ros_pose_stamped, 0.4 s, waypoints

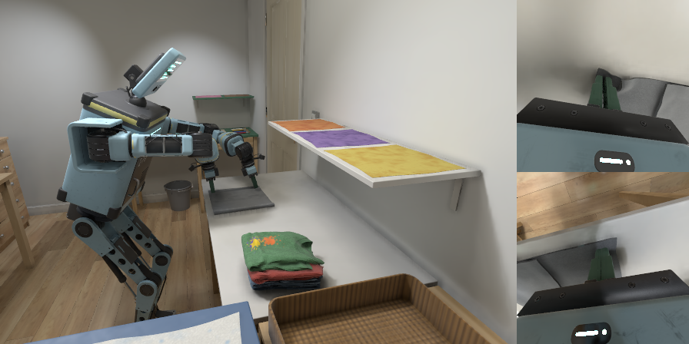R 373 138 17, 10 3 -99, -20 98 1, 0. L 597 186 18, 27 6 -96, 20 -98 0, 4. Base. Camera 572 -1277 598, 3 95 -33, 100 -3 -1
right_pose: {position: {x: 0.3732, y: 0.1384, z: 0.0166}, orientation: {x: -0.098, y: 0.994, z: 0.012, w: 0.053}}
right_gripper: {position: 0.0000}
left_pose: {position: {x: 0.5968, y: 0.1864, z: 0.0176}, orientation: {x: -0.985, y: -0.100, z: -0.139, w: 0.017}}
left_gripper: {position: 0.0042}
base: {forward: 0.0000, left: 0.0000, turn_left: 0.000}

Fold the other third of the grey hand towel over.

right_pose: {position: {x: 0.3743, y: 0.1371, z: 0.0259}, orientation: {x: -0.102, y: 0.994, z: 0.003, w: 0.036}}
right_gripper: {position: 0.0100}
left_pose: {position: {x: 0.5972, y: 0.1860, z: 0.0165}, orientation: {x: -0.985, y: -0.100, z: -0.139, w: 0.016}}
left_gripper: {position: 0.0056}
base: {forward: 0.0000, left: -0.0001, turn_left: 0.000}
